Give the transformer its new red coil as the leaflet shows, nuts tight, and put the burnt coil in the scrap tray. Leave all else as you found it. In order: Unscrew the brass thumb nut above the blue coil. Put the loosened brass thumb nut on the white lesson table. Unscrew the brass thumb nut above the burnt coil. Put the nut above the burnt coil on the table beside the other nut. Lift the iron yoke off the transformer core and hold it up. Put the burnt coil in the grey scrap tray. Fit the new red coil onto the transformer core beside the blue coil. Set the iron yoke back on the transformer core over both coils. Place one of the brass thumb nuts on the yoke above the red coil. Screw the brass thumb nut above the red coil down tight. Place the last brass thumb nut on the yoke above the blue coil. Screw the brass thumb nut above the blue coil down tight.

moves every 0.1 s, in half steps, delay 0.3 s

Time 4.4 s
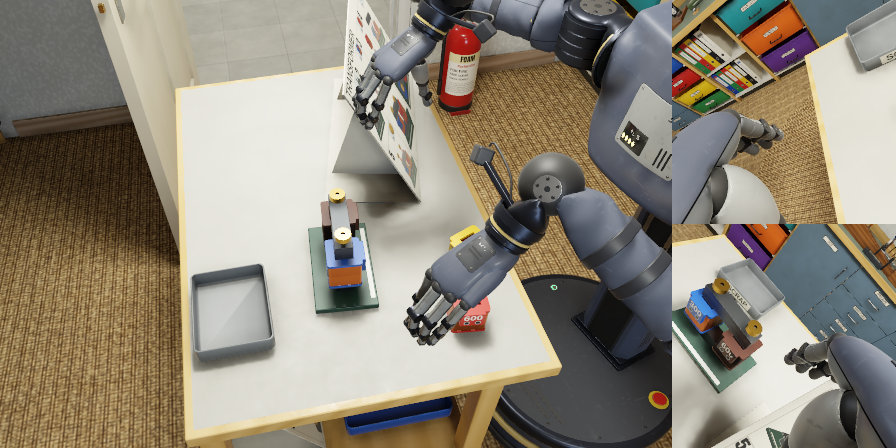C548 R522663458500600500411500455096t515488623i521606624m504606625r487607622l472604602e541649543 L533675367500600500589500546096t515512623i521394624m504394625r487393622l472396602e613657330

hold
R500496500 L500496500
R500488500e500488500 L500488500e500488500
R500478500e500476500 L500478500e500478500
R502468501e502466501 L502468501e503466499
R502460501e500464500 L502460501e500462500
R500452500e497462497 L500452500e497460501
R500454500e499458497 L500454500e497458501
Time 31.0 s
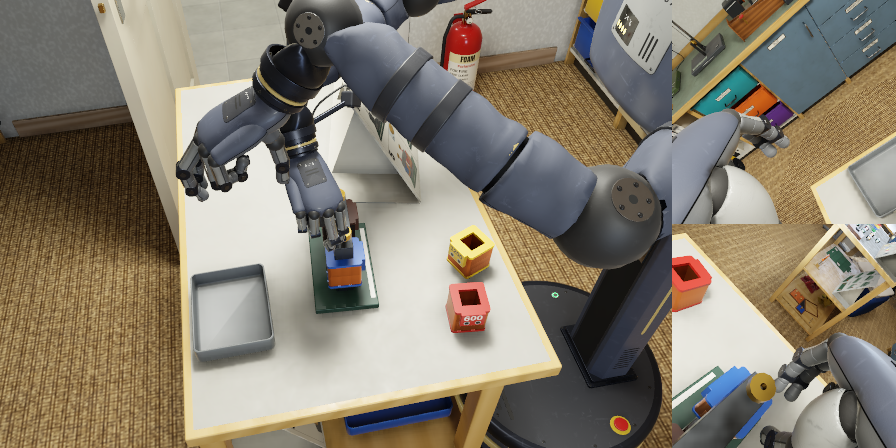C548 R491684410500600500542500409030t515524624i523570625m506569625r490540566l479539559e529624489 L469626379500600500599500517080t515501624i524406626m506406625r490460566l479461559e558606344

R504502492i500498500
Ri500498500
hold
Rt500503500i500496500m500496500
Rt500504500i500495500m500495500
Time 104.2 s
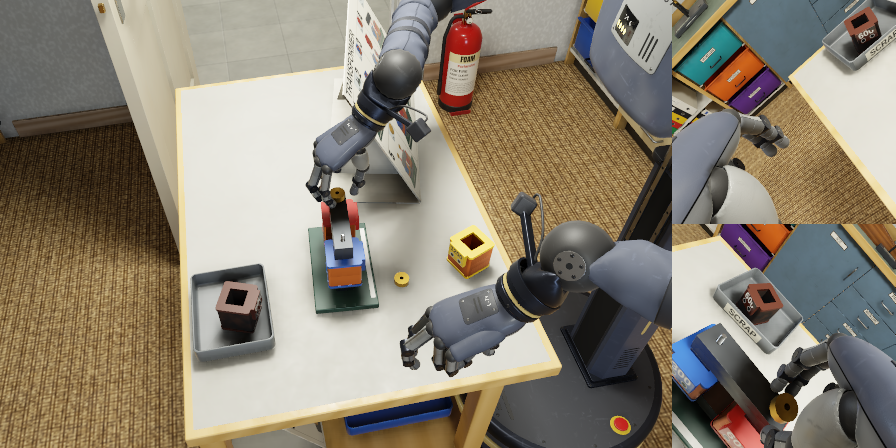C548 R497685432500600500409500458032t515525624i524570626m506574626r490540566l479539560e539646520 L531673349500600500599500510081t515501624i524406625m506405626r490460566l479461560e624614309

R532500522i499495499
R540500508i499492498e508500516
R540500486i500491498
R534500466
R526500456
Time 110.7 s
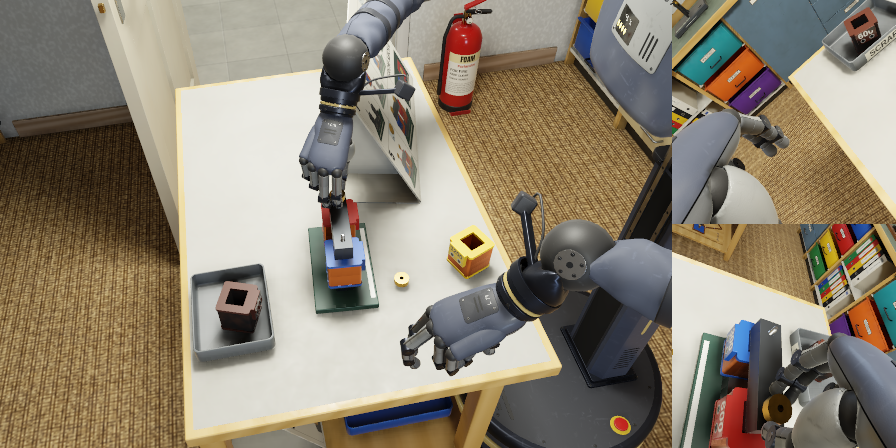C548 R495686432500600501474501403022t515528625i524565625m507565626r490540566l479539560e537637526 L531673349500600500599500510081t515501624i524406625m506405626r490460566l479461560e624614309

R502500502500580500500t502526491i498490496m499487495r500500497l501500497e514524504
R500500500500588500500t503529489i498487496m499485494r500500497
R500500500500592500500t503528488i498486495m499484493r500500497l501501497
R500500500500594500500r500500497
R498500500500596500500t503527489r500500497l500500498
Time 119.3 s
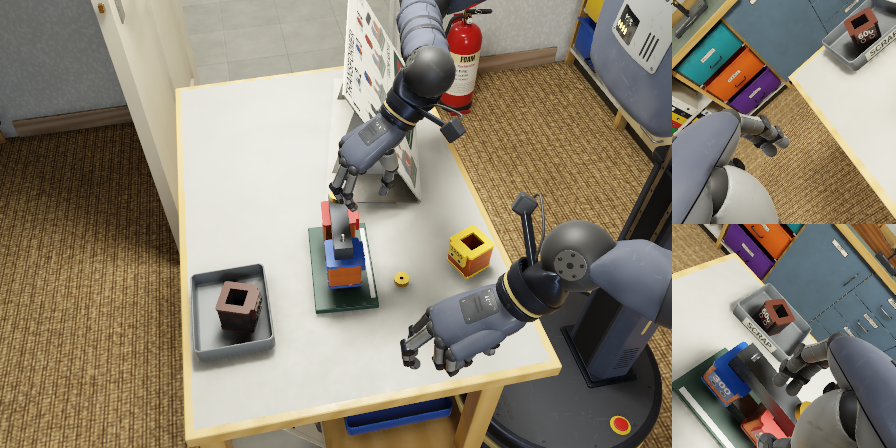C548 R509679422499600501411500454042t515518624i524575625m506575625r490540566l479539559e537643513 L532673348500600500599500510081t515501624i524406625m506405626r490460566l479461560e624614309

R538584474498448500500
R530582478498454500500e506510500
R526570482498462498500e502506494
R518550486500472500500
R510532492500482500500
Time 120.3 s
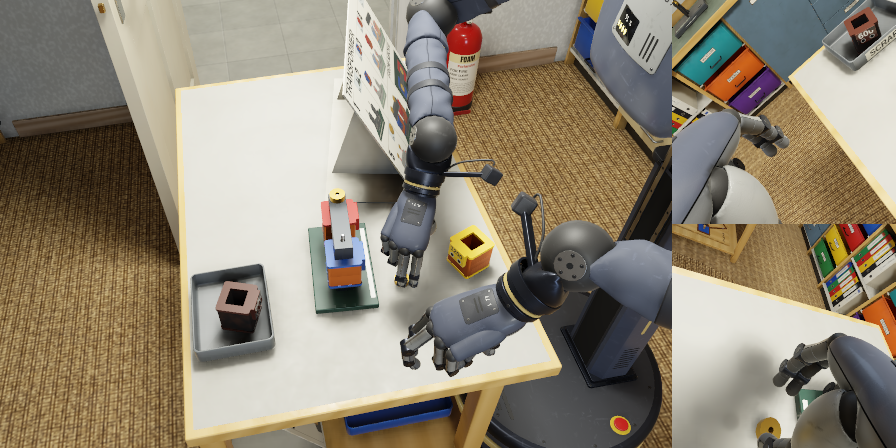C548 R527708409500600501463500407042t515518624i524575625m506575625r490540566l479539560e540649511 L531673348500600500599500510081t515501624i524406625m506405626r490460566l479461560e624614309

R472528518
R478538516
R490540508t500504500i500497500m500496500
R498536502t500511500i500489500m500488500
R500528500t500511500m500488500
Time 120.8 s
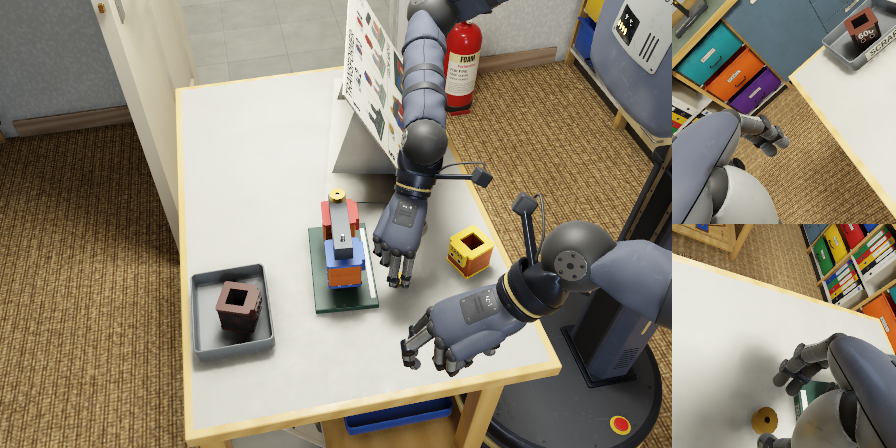C548 R523712411500600500462500407042t515518624i524575625m506575625r490540566l479539560e541650512 L532673348500600500599500510081t515501624i524406625m506405626r490460566l479461560e624614309

R500514500t500510500i500489500m500489500
Rt500508500i500496500m500495500
Rt500499500i500501500m500499500
Rt501507498i499498499m500496498r500500499l500500499
R502502500t502515495i498493498m499492496r500500497l500500497
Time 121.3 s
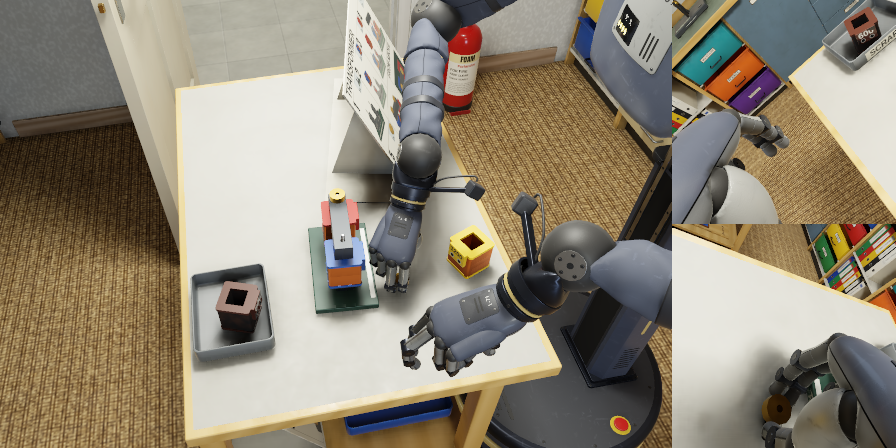C548 R523719412500600500462500407021t515528625i524564625m506563626r490540566l479539560e543652512 L532673348500600500599500510081t515501624i524406625m506405626r490460566l479461560e624614309

Rt502520493i498490497m499490495l501500497
Rr500500497
R500500500t502520494i499489497m500490496r500500497l501501498
R500488500500498500500t501519494r500500497l500500498
R498466500500496500500r500500497l500500498
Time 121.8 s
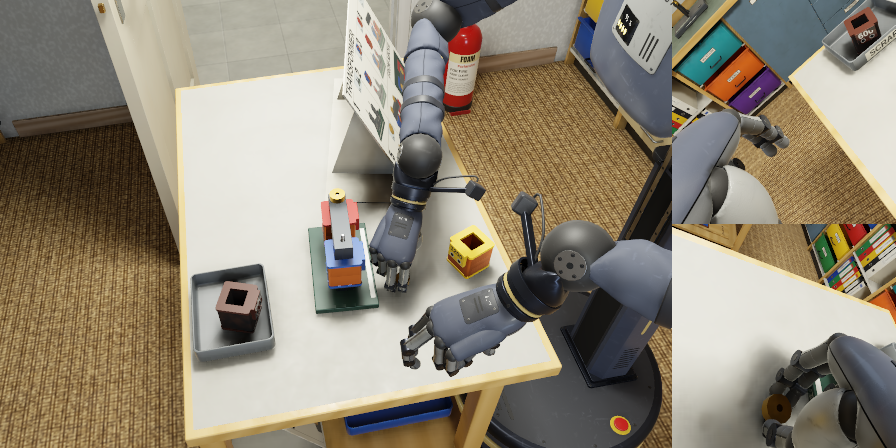C548 R523719412500600500462500407018t515530624i523564625m506562625r490540564l479539557e543653512 L532673349500600500599500510081t515501624i524406625m506405626r490460566l479461560e624614309

R494442500500484500500r500500497l500500498
R490422500500466500500
R486410500500448500500r500501497l500501498
R482404498500436498500
R476400498500430498500
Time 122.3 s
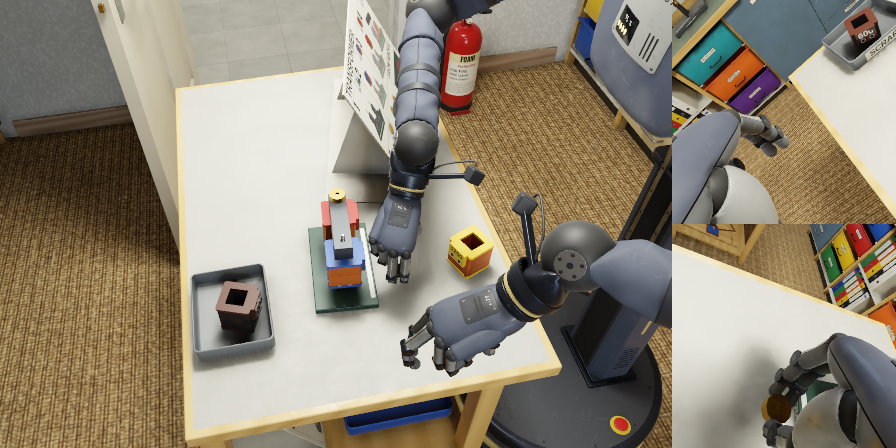C548 R522710412500600500471500404018t515530624i524563625m506562625r490540559l479540554e540649513 L532673349500600500599500510081t515501624i524406625m506405626r490460566l479461560e624614309

R472398496500426500500r499501499l500501499
R460414494500424500500
R440438493500426498500
R432460493500434498500r500502499l500501499
R440478491500448498500
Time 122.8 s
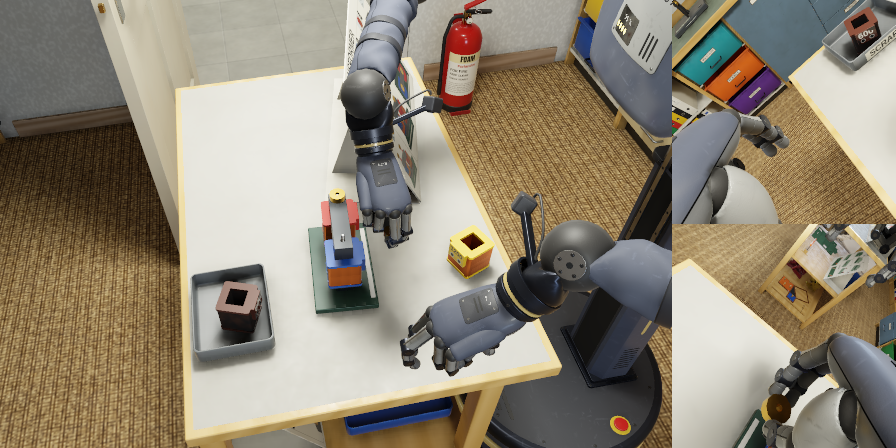C548 R516684411499600500533501406018t515530624i524563625m506562625r490541557l478541552e530630509 L531673349500600500599500510081t515501624i524406625m506405626r490460566l479461560e624614309

R448490494502460500500
R456496496502468500500
R472512498500480500500
R488528500500490502500
R496524502
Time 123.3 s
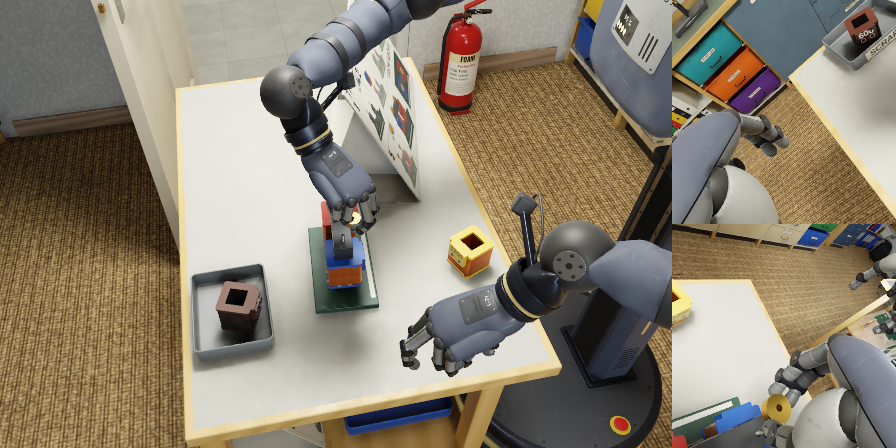C548 R500677410500600500575500434018t515530624i524563625m506562625r490543556l478542551e529622484 L531673348500600500599500510081t515501624i524406625m506405626r490460566l479461560e624614309

hold
hold
hold
hold
R500506500
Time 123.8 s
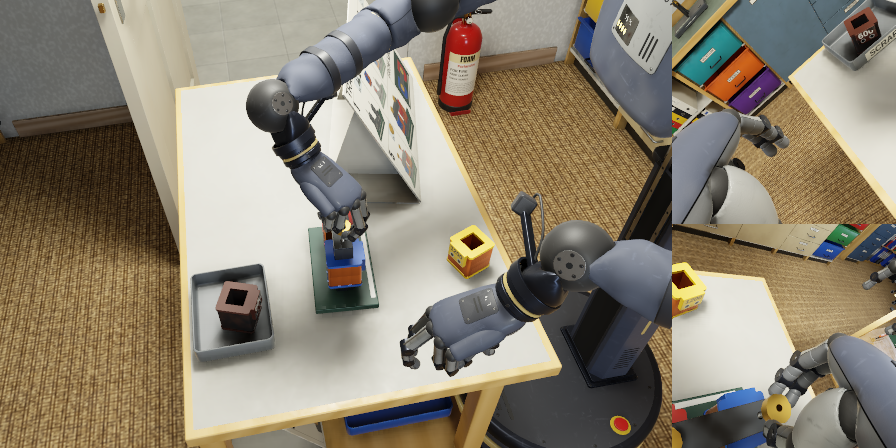C548 R497681409500600500580500440018t515530624i524563625m506562625r490543556l478542550e532621472 L531673349500600500599500510081t515501624i524406625m506405626r490460566l479461560e624614309

R498512500
R500512500
R500508500
R500504500
R500502500
hold
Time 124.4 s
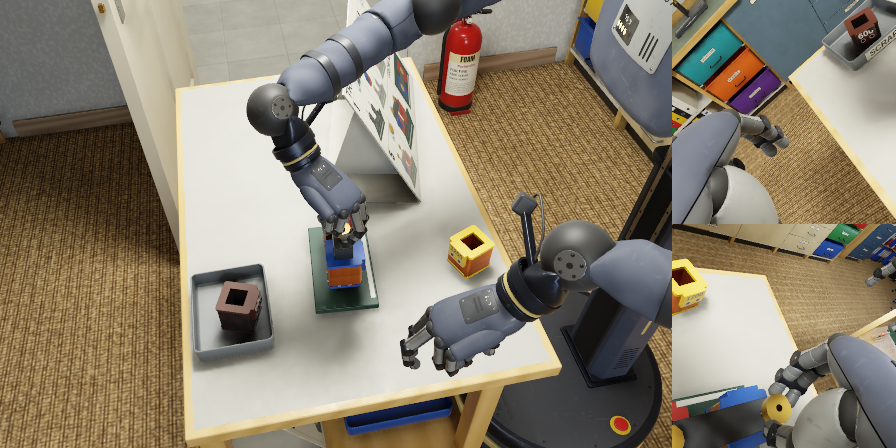C548 R497683409500600500580500440018t515530624i524563625m506562625r490543556l478542550e533622471 L531673349500600500599500510081t515501624i524406625m506405626r490460566l479461560e624614309

hold
R500506500
R500512500t502518494i498490497m500491497
Rt501517495
R498502500500502500500i498491497m499492497
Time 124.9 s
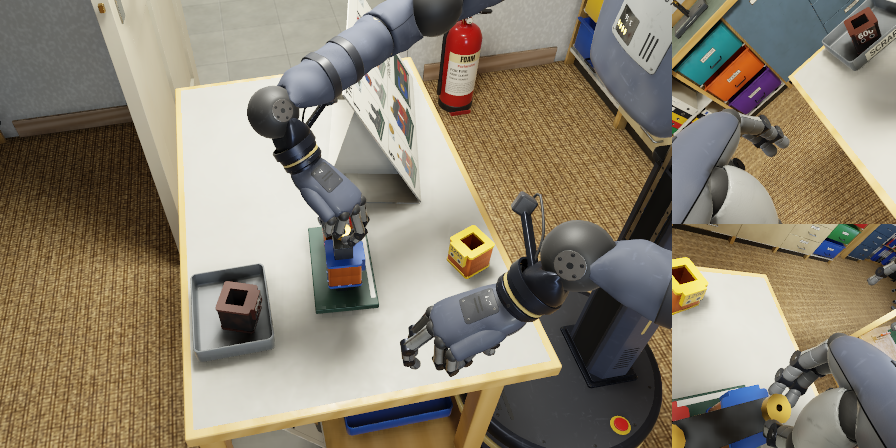C548 R497683409500600500580500440018t515530624i524563625m506562625r490543556l478542550e533622471 L532673349500600500599500510081t515501624i524406625m506405626r490460566l479461560e624614309

R498502500500520500500t501516495m499492497
R498502500500542500500e475518588
R498502502500552500500
R498502502500552500500
R498502500500562500500
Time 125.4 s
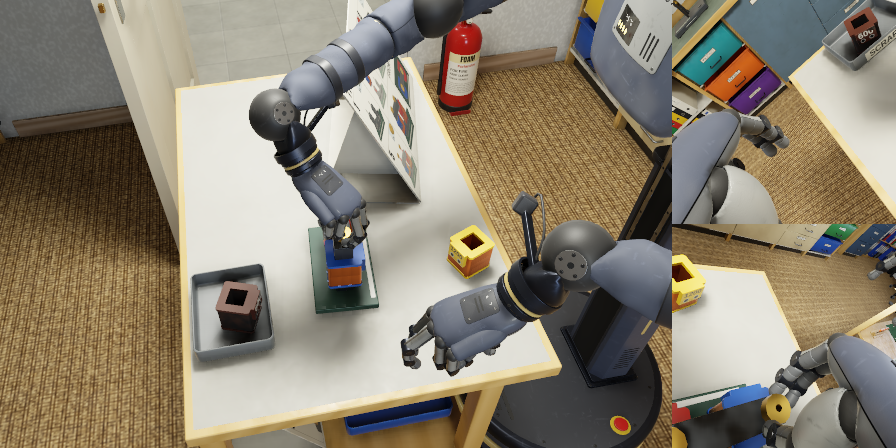C548 R497685409500600500576501435018t515530624i524563625m506561625r490543556l478542550e533624473 L532673348500600500599500510081t515501624i524406625m506405626r490460566l479461560e624614309

R498502500500580502500
R498502502498586502500t500511497i499494498m500496498e493492584
R500502502498580500500t500503500i500499500m500499500
R500502500498574500500t500499500i500501500m500501500
R500502498498564500500t500498500i500503500m500502500e502502526
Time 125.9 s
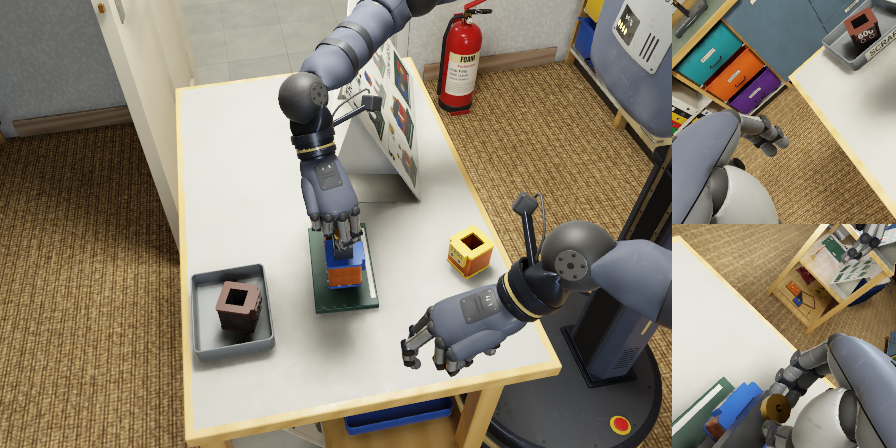C548 R497685409499600502528502404018t515529624i524563625m506561625r490543556l478542550e529627497 L532673349500600500599500510081t515501624i524406625m506405626r490460566l479461560e624614309

R500500498498538498500t500497500i500504500m500504500
Rt501497500i500504500m500504500
Ri500502500
R502500500
R502500502t500501500m500503500r500499502l500499502
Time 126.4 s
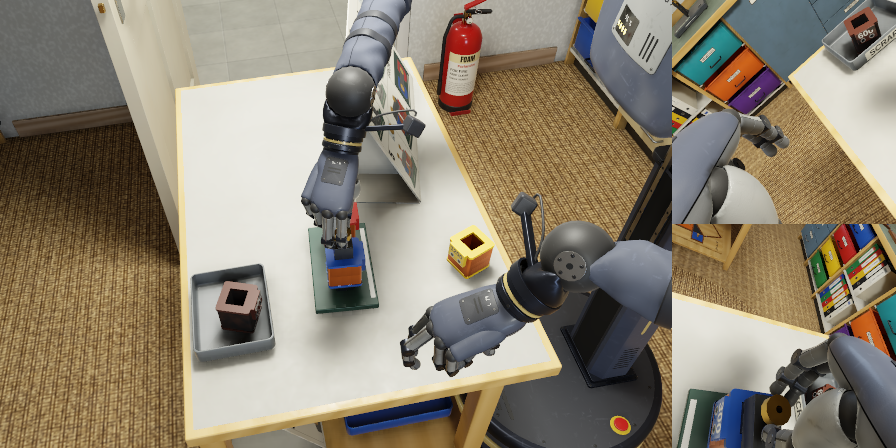C548 R497685409500600500468500405025t514525624i524566625m506564625r490543556l478542550e528625507 L531673349500600500599500510081t515501624i524406625m506405626r490460566l479461560e624614309

R504498508r500499504l500499503
R504496514i500501500r500497505l501498506
R488496518t500499500r500499506l501499503
R476498520t500499500r500500504l500500502
R478500530r500501503l500500502
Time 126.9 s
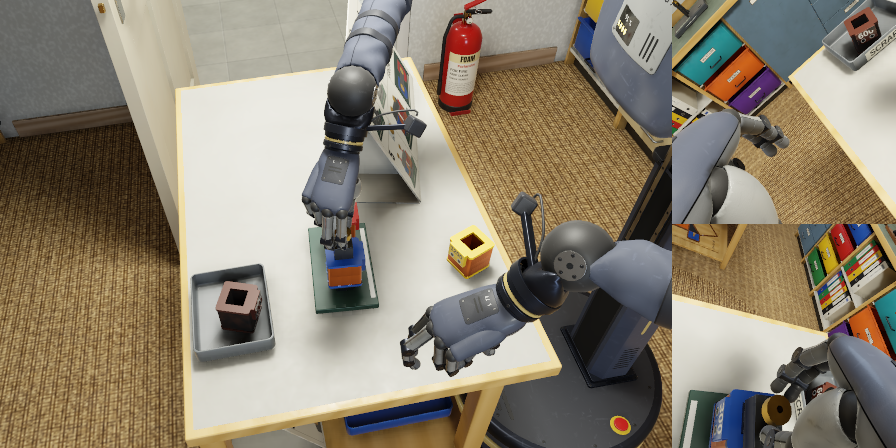C548 R497685410500600500468500405029t515525624i524568625m506569625r490542558l478541552e528625508 L531673348500600500599500510081t515501624i524406625m506405626r490460566l479461560e624614309

R490502538i499495500r500500502
R510502540i499493499
R528502534i499490499r500499501l500500501
R542504514i500488498
R552502494l501499501
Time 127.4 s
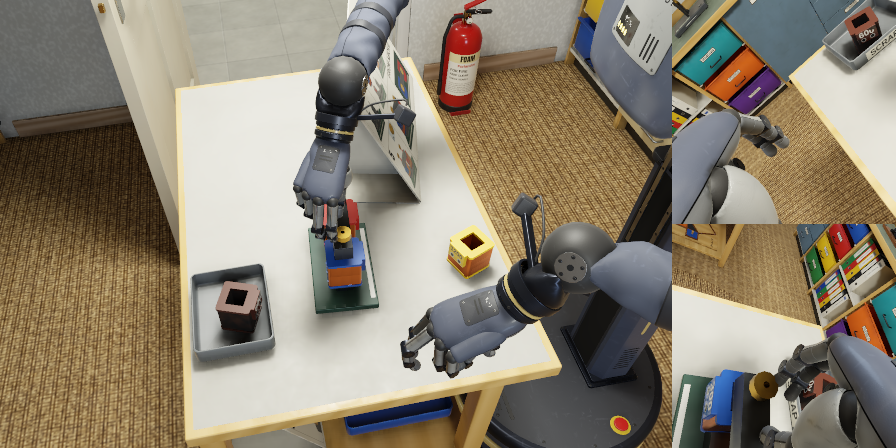C548 R493684416500600500468500405034t515524624i524576626m506570625r490541564l478540557e529625513 L531673348500600500599500510081t515501624i524406625m506405626r490460566l479461560e624614309

R546500482i501500500
R540504476i500503501
R528506466i500504501
R510506462m501507502
R490504464m501509503
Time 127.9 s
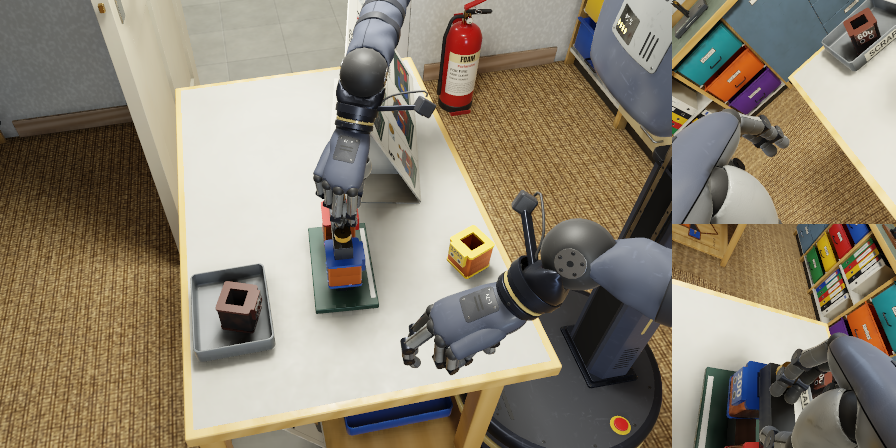C548 R502684419499600500467500406026t515524624i523565624m505565624r490540565l479539559e530625519 L532673349500600500599500510081t515501624i524406625m506405626r490460566l479461560e624614309

R472504472m501509503e492492464
R460502488m501507502
R454500506m500504501
R460500516m499498499
R468498520m499496499l500500501
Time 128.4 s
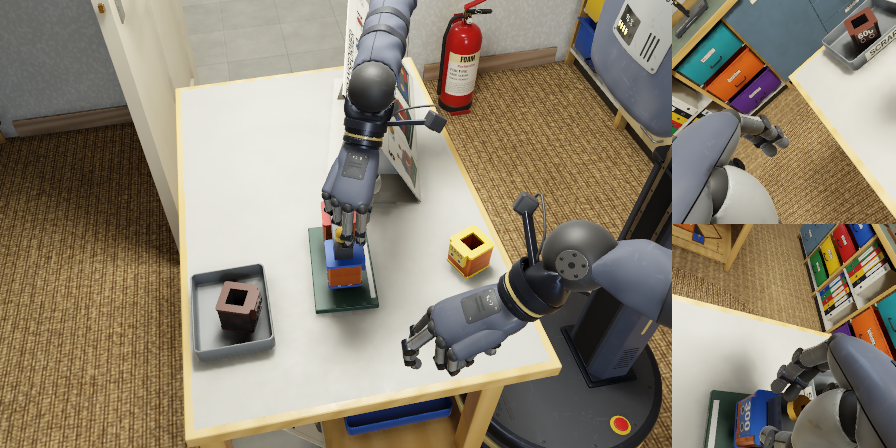C548 R505684411500600500468500405030t515524624i523569625m507569625r490540565l479539559e529626511 L532673349500600500599500510081t515501624i524406625m506405626r490460566l479461560e624614309

R478500530
R492502538
R510502538i499493499
R528502532i500491498
R544502514i501490498
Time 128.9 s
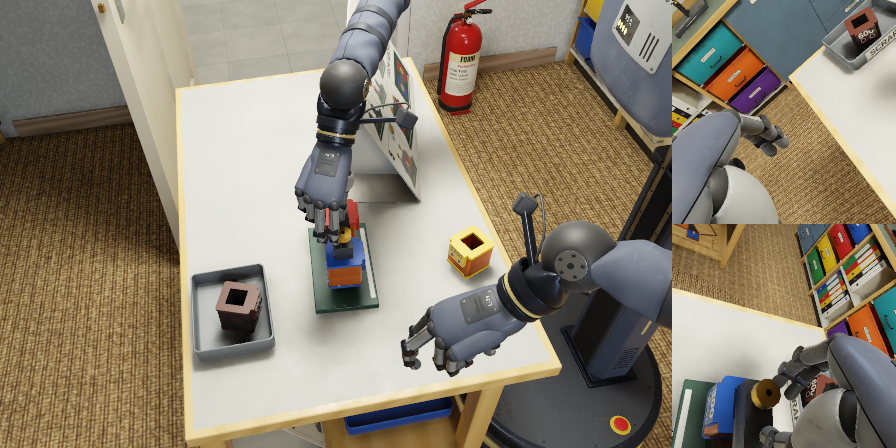C548 R494684414500600500468500405033t515524624i524574626m506570626r490540565l479539559e529625511 L532673348500600500599500510081t515501624i524406625m506405626r490460566l479461560e624614309

R552500494
R548502484i501500500
R540504476i500503501
R528506466i500504501
R510506462m501507502e492498466
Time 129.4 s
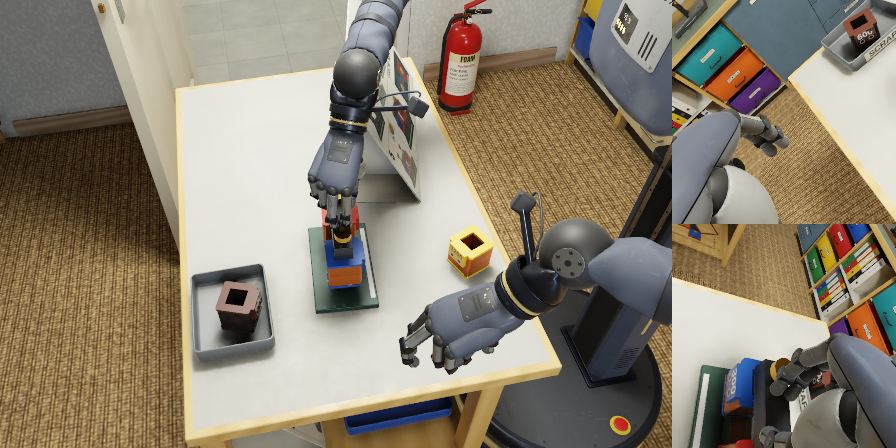C548 R499685420500600500467500406029t515524624i524566624m506570625r490540565l479539559e530626518 L531673349500600500599500510081t515501624i524406625m506405626r490460566l479461560e624614309

R490504464m501509503
R472502472m501509503
R460502488m500507502
R456500506
R460500516m499498499
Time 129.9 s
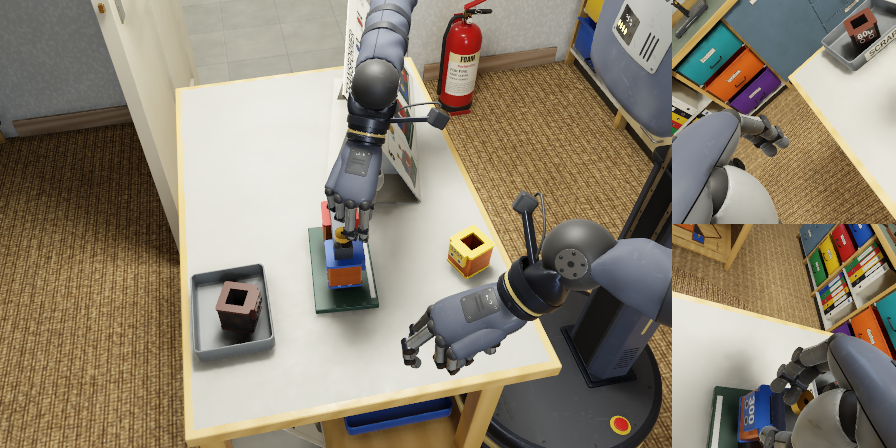C548 R506684413500600500468500405028t515524624i524569625m506565624r490540565l479539559e529626512 L532673349500600500599500510081t515501624i524406625m506405626r490460566l479461560e624614309

R468498520m500496499
R480500530
R492502538i499496500
R510502538i499493499
R528502532i499490499
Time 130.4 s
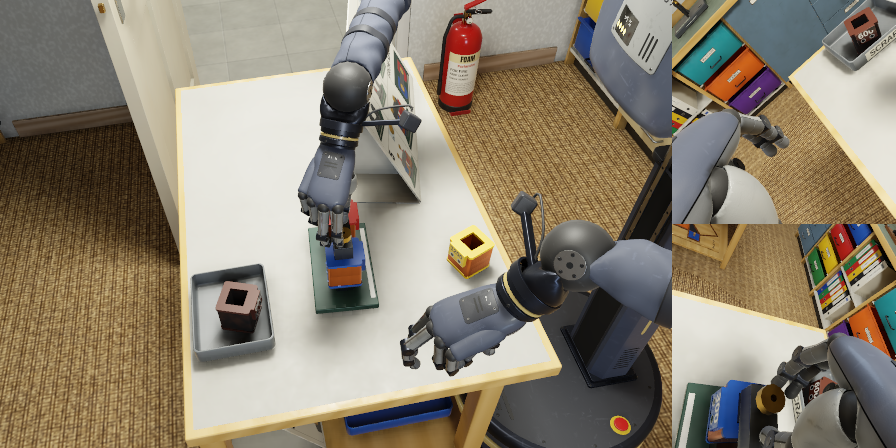C548 R496685412500600500468500405033t515524624i525572626m506572626r490540565l479539559e529626510 L531673349500600500599500510081t515501624i524406625m506405626r490460566l479461560e624614309

R544502516i500488498
R554502496i501492498e502498510
R550502482r500500501
R540502476i500503501
R528506466i500505501
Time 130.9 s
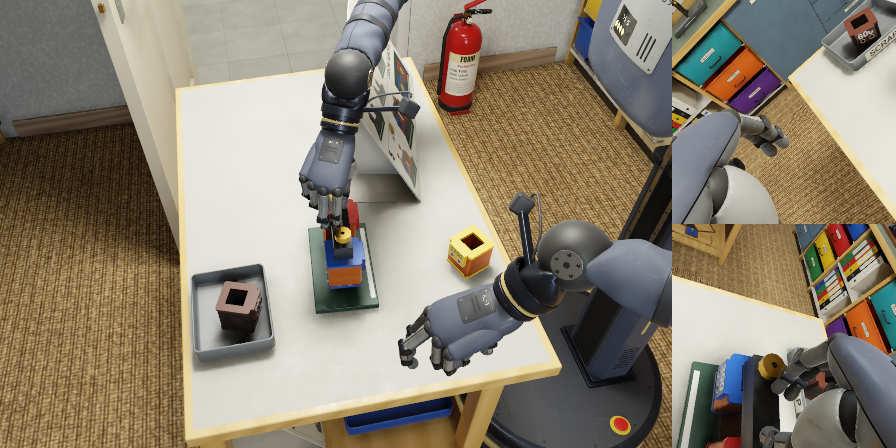C548 R497685420500600500467500406029t515524624i523566625m507570626r490540565l479539559e530626518 L531673349500600500599500510081t515501624i524406625m506405626r490460566l479461560e624614309

R510506462m500506502
R492506464m500508502
R472504472m500509503
R460502488m500508502
R458500502
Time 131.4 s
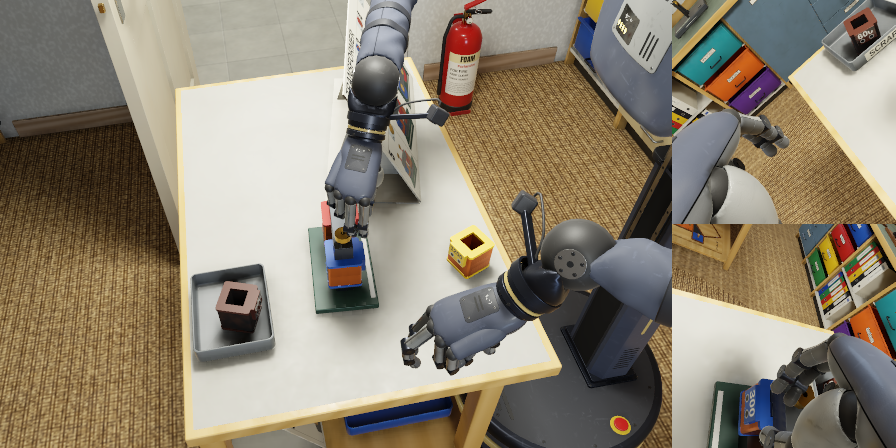C548 R506684414500600500467500405027t515524624i523569625m506564624r490540566l479539560e529626514 L532673349500600500599500510081t515501624i524406625m506405626r490460566l479461560e624614309

R474502500m500499500
R492502494m500496499
R500500494
R500500496
hold
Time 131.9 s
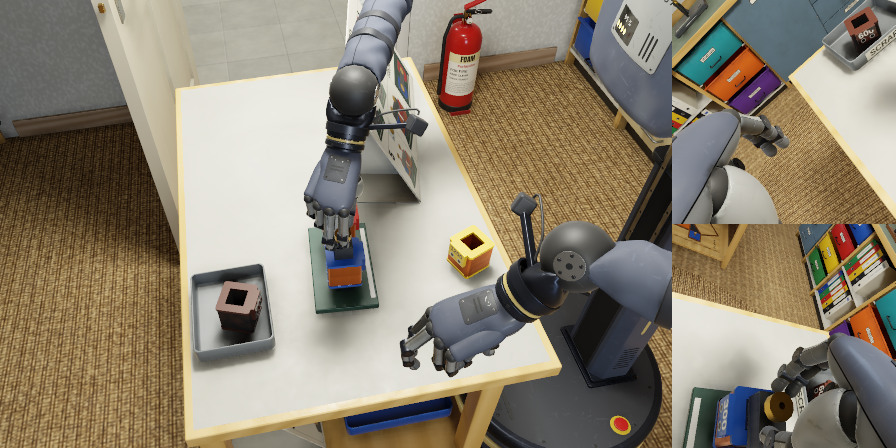C548 R497685410500600500468500405032t515524624i523569625m506573626r490540566l479539560e529626508 L531673349500600500599500510081t515501624i524406625m506405626r490460566l479461560e624614309

hold
hold
hold
R502500502
hold
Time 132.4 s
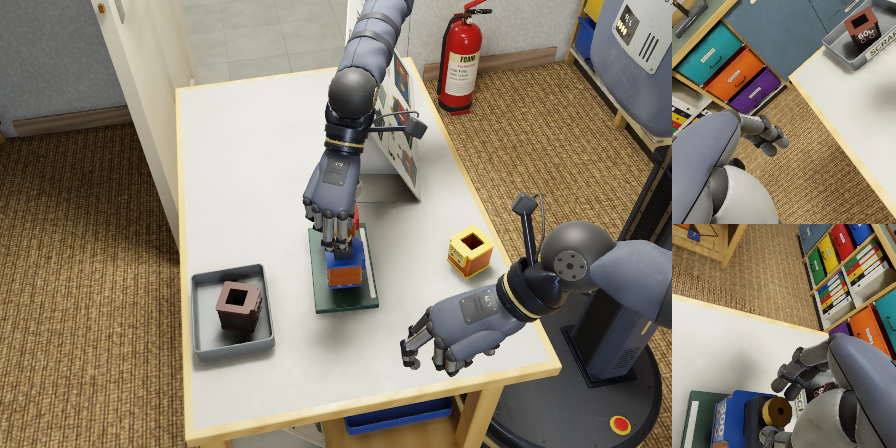C548 R497685409500600500468500405031t515524624i523569625m506570625r490540566l479539560e529627508 L531673349500600500599500510081t515501624i524406625m506405626r490460566l479461560e624614309

hold
R500500502
R502498506
R500498512
R486498516
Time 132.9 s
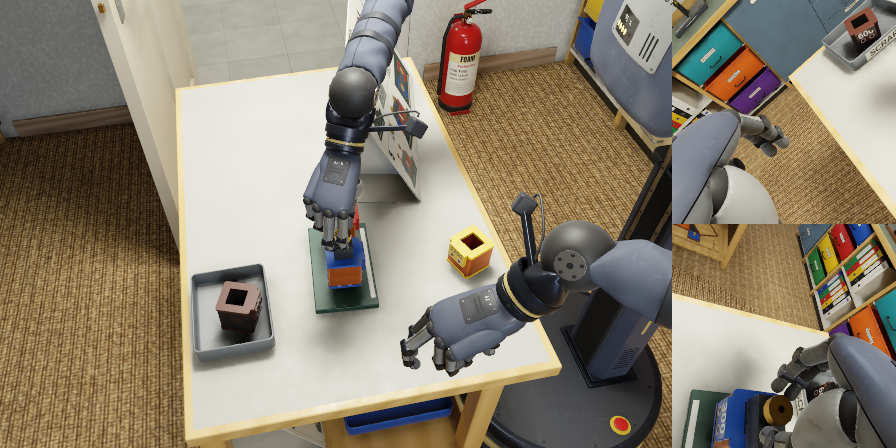C548 R498685410500600500468500405031t515524624i523569625m506570625r490540566l479539560e529627508 L531673349500600500599500510081t515501624i524406625m506405626r490460566l479461560e624614309

R474498520
R478500530e500492518
R488500538i499495500
R508500540i499493500
R526502534i500490499
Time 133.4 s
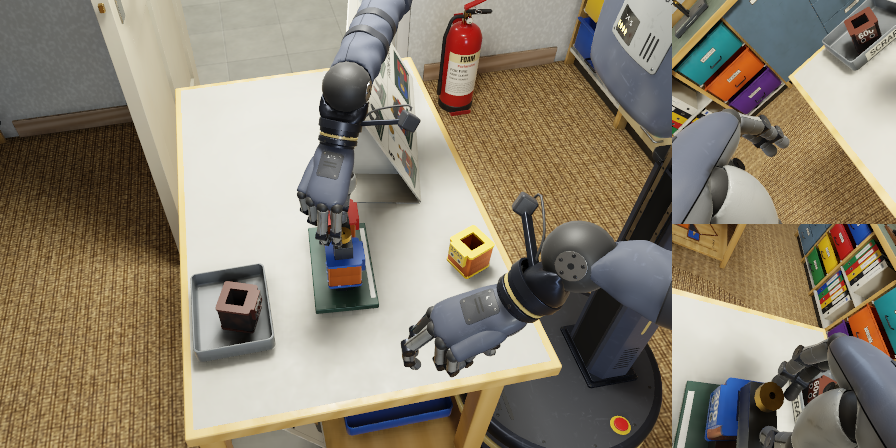C548 R495685412500600500468500405033t515524624i524573626m506570625r490540566l479539560e529626510 L532673348500600500599500510081t515501624i524406625m506405626r490460566l479461560e624614309

R540502514i501490498
R550500494i501494499
R544500484i500499500
R540502478i500503500
R528504468i500504501
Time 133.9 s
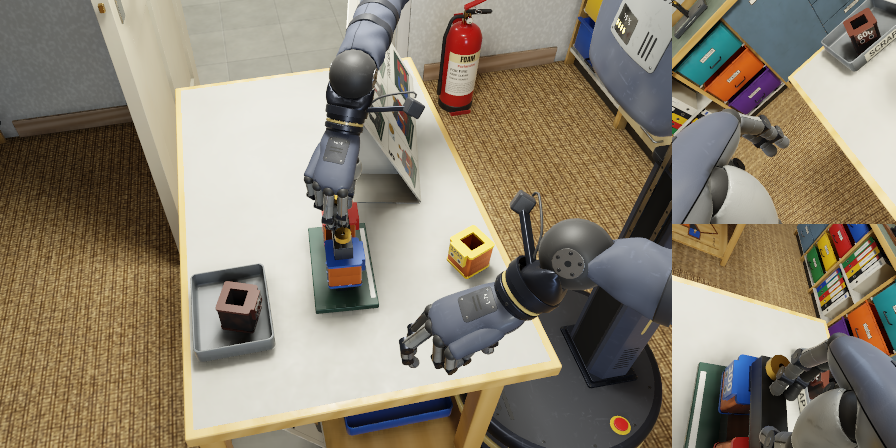C548 R499685420500600500467500406029t515524624i524565625m506570625r490540566l479539560e530626518 L531673349500600500599500510081t515501624i524406625m506405626r490460566l479461560e624614309

R512506462m501506502
R492504462i500502500m501508503
R472504470m501509503
R460500486m500506502e494490476
R458500502
